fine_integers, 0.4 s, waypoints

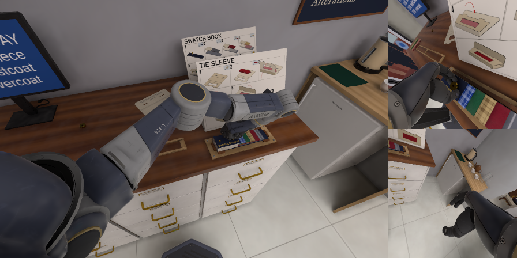R 251 -452 239, 0 0 -100, 99 -17 0, 63, tips 15 8 124, 24 85 125, 6 86 125, -10 40 66, -21 39 60. L 551 27 60, 0 0 -100, 15 -99 0, 21, tips 15 -29 124, 24 -65 126, 6 -65 126, -10 -40 66, -21 -39 59. Base. Head 21 50. Camera 106 27 603, 60 23 -77, 36 -93 0
25130,-45180,23892,-24036,-20229,81,6257,1483,796,12446,2384,8537,12523,614,8569,12531,-968,4020,6592,-2090,3889,5972,55133,2721,6031,-31325,-2287,75,2124,1507,-2881,12417,2361,-6467,12574,628,-6543,12575,-961,-3984,6561,-2122,-3937,5916,0,0,0,3665,8741

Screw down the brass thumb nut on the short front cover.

25152,-45262,23859,-24031,-20227,90,6240,1478,750,12447,2382,8587,12522,658,8573,12530,-973,4010,6589,-2060,3894,5980,55163,2588,6049,-31386,-457,91,286,1718,-5017,11709,2168,-5355,12161,529,-5444,12071,-961,-3984,6261,-2026,-3938,5578,0,-4,2,3674,8725
